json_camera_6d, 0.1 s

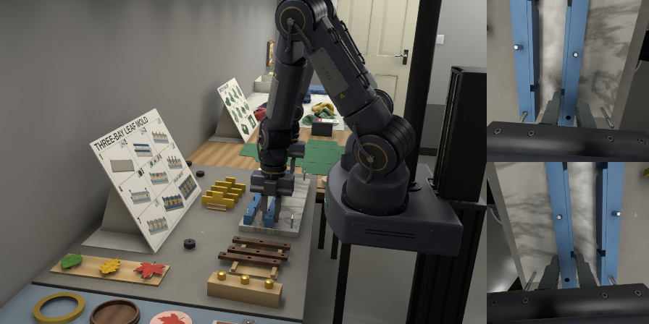R 144 46 1585, -3 95 31, -98 -10 19, 25. L 73 147 1270, -3 95 31, 98 10 -19, 22. Base. Camera 570, 3 -95 -31
{"right": {"position": [0.144, 0.046, 1.585], "rotation": [-0.212, 0.293, -0.932, -0.977, -0.095, 0.192], "gripper": 0.025}, "left": {"position": [0.073, 0.147, 1.270], "rotation": [0.214, -0.293, 0.932, 0.976, 0.098, -0.193], "gripper": 0.022}, "base": [0.000, 0.000, 0.000]}

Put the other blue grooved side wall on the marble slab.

{"right": {"position": [0.144, 0.046, 1.585], "rotation": [-0.212, 0.294, -0.932, -0.977, -0.097, 0.192], "gripper": 0.000}, "left": {"position": [0.074, 0.147, 1.270], "rotation": [0.213, -0.293, 0.932, 0.976, 0.099, -0.192], "gripper": 0.000}, "base": [0.000, 0.000, 0.000]}
